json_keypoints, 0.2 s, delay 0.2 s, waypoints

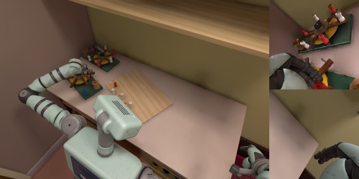R 324 -456 332, 0 0 -100, 100 0 0, 81, tips 13 -10 103, 18 89 104, 3 90 105. L 457 481 144, 1 -1 -100, -74 -67 0, 13, tips 13 -27 104, 21 -53 105, 5 -53 104. Base. Camera 25 -220 919, 51 35 -79, 53 -84 -3
{"right": {"points": [324.6, -456.6, 452.3, 274.0, -456.1, 332.4, 374.6, -456.1, 332.2], "thumb": [12.6, -10.3, 103.3], "index": [17.8, 89.0, 104.3], "middle": [3.4, 89.6, 105.3]}, "left": {"points": [456.2, 481.9, 263.5, 444.8, 470.1, 143.5, 469.6, 492.4, 143.6], "thumb": [12.8, -26.8, 103.8], "index": [20.6, -52.5, 105.1], "middle": [5.4, -53.1, 104.4]}, "base": [0.0, 0.0, 0.000]}

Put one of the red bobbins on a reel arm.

{"right": {"points": [324.7, -456.8, 451.6, 274.2, -456.7, 331.7, 374.8, -456.7, 331.6]}, "left": {"points": [441.6, 503.5, 261.1, 435.1, 496.6, 141.1, 449.1, 510.9, 141.2], "thumb": [13.8, -35.7, 101.0], "index": [19.7, -48.5, 104.1], "middle": [5.3, -50.1, 103.6]}, "base": [0.0, -0.2, -0.001]}
